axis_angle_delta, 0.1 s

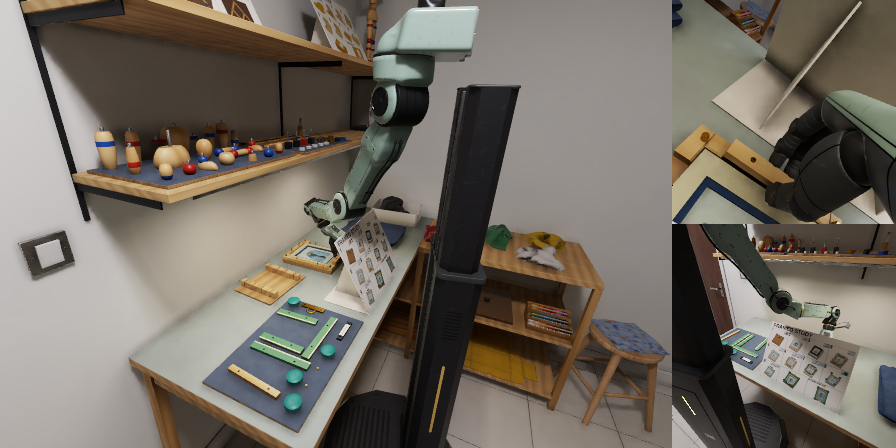R 304 -429 54, -1 -4 -100, -99 17 0, 15, tips 19 38 149, 31 73 150, 8 72 149, -14 52 67. Base. Camera 55 855 741, 19 -91 -38, -98 -22 3

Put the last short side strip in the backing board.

position: 0.0 0.0 -0.2; gripper: 1.3; thumb: 0.0 0.0 -0.1; index: 0.0 0.1 0.0; middle: 0.0 0.0 0.1; ring: 0.0 0.0 0.0
base: 0.0 0.0 0.0
